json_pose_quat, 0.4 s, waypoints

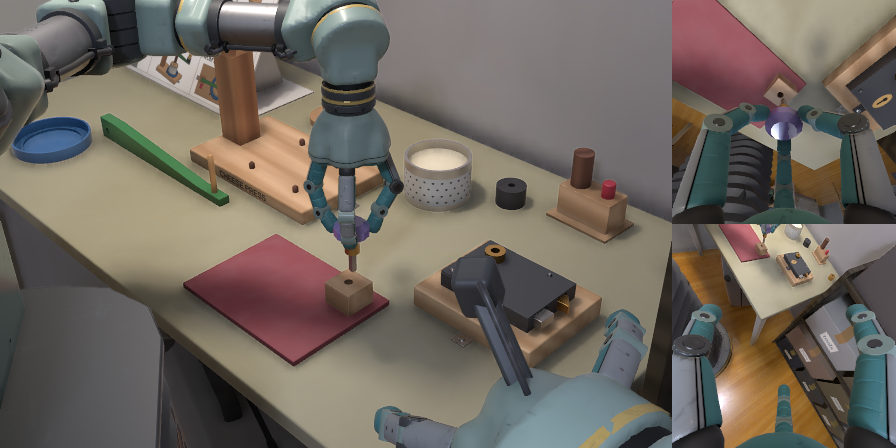R 429 -105 1062, 20 74 -65, 95 -30 -6, 142, tips 0 -82 147, 71 41 147, -71 41 147. L 399 444 855, -2 -10 -99, 96 29 -5, 38, tips 0 26 146, 23 -13 146, -24 -13 146. Base. Camera 285 -449 1448, 9 83 -55, 99 -13 -4
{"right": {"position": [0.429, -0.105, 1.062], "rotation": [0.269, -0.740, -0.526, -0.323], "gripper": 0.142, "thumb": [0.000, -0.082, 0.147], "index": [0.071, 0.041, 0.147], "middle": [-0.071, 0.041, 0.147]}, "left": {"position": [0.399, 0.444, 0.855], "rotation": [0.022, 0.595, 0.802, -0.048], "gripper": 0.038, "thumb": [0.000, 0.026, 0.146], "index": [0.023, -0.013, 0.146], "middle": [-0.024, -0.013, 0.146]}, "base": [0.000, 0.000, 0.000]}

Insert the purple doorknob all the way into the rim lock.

{"right": {"rotation": [0.270, -0.740, -0.525, -0.322]}, "left": {"position": [0.536, 0.443, 0.874], "rotation": [0.017, 0.570, 0.821, -0.043], "gripper": 0.023, "thumb": [0.000, 0.011, 0.140], "index": [0.004, -0.002, 0.137], "middle": [-0.005, -0.002, 0.137]}}
